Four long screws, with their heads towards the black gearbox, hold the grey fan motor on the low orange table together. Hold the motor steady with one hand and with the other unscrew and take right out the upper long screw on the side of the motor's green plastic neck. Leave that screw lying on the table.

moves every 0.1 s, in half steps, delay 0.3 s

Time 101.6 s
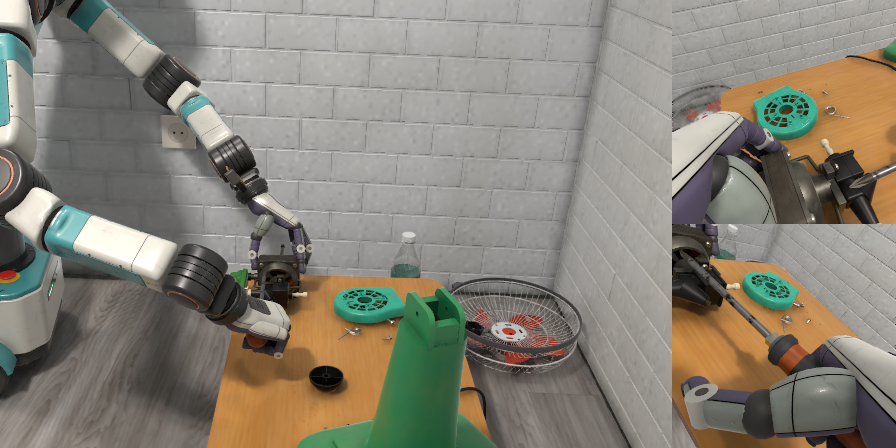C525 R476665483495599516591498542000t586514598i519531574m507524571r493517565l480528565e384600489 L479656543495588453400492495073t510495623i523408622m505407623r489408619l472415606e413594633

hold
Ri500500499
Rl501500499
hold
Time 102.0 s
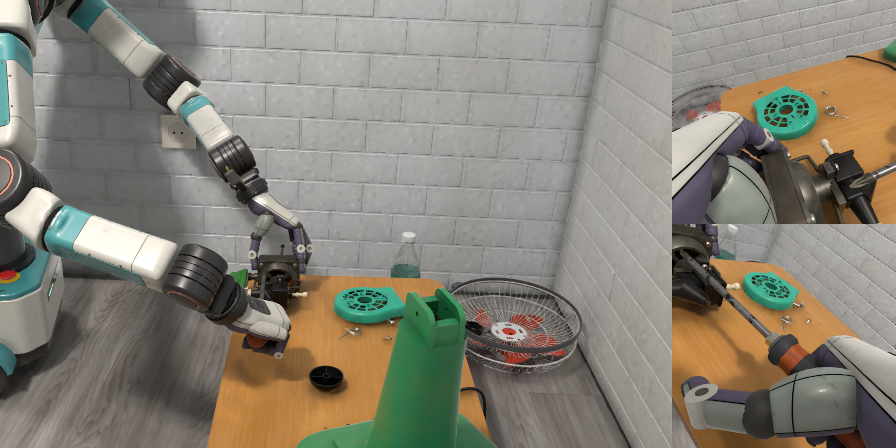C525 R476665483495599516591498542000t586514598i519532574m507524571r493517565l480529565e384600489 L479656543496588453400492495073t510495623i523408622m505407623r489408619l472415606e413594633

Ri499500499l501500498
Rl502500498
Rl503500497
hold
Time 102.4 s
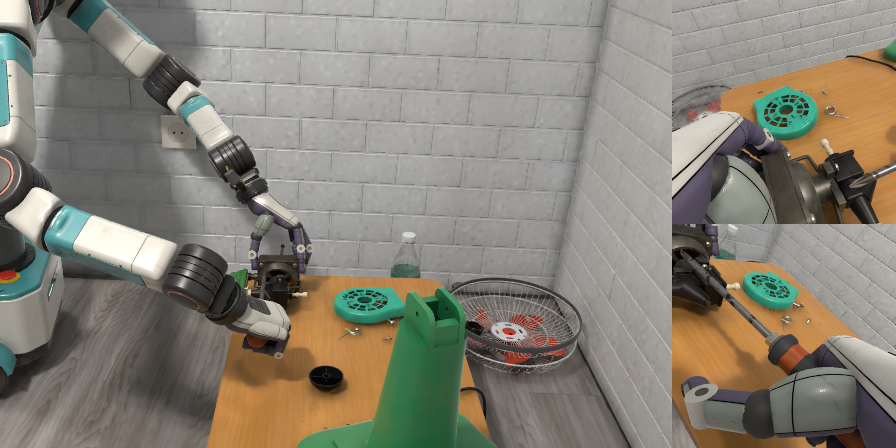C525 R476665483495599516591498542000t586514598i519531574m507524571r493517565l480528565e384600489 L479656543496588453400492495073t510495623i523408622m505407623r489408619l472415606e413594633

hold
Ri501500500l501501500
Ri501500499
hold
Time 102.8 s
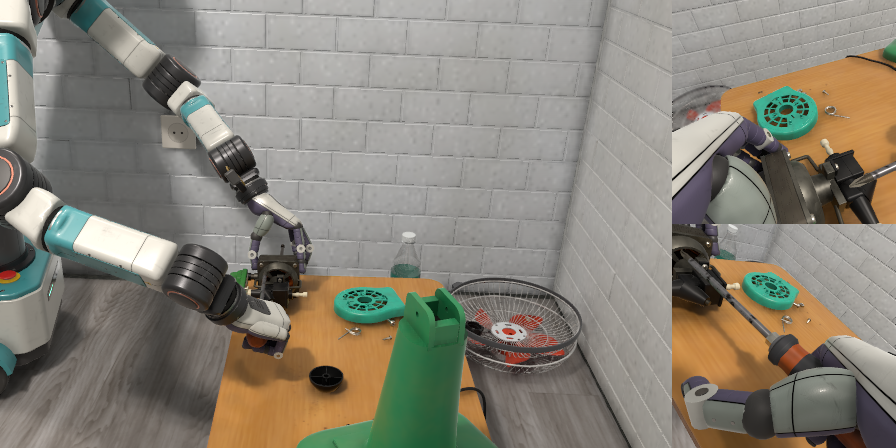C525 R476665483495599516591498542000t586514598i519532574m507524571r493517565l481528564e384600489 L479656543496588453400492495073t510495623i523408622m505407623r489408619l472415606e413594633

hold
Ri500500498l501500499
Rl502500498
hold
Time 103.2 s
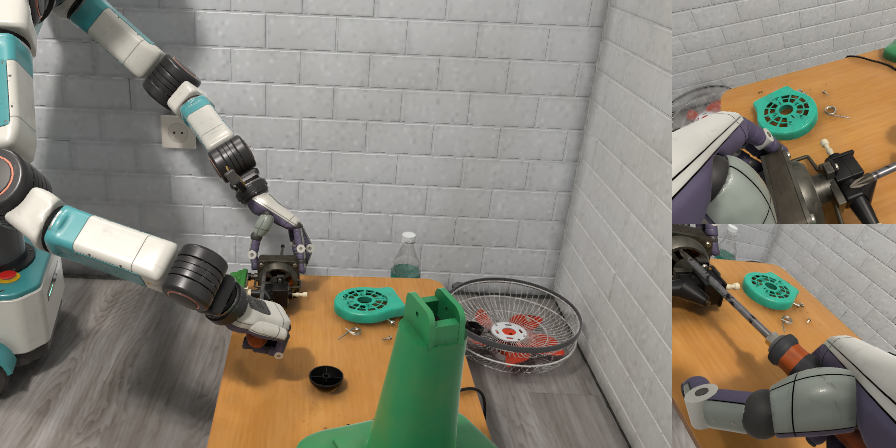C525 R476665483495599516591498542000t586514598i520532574m507524571r493517565l480529565e384600489 L479656543496588453400492495073t510495623i523408622m505407623r489408619l472415606e413594633

hold
hold
hold
hold
